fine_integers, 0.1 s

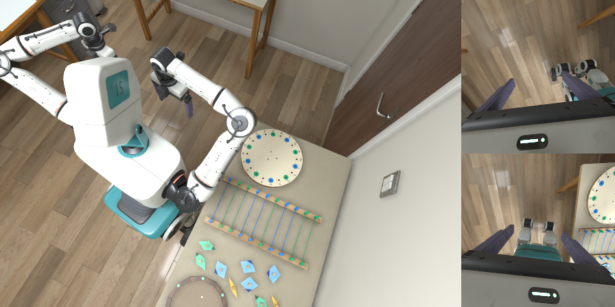R 305 32 301, 0 0 -100, 0 -100 0, 128. L 294 385 241, 0 0 -100, 0 -100 0, 128. Base. Camera -40 -420 1184, 32 17 -93, 57 -82 5
30503,3180,30076,-31409,7,55,12800,29429,38538,24058,-31410,-24,33,12800,0,0,0

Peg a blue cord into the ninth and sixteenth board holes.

30309,3190,30143,-31411,3,1,12800,29260,38544,24123,-31409,-24,-23,12800,909,0,3
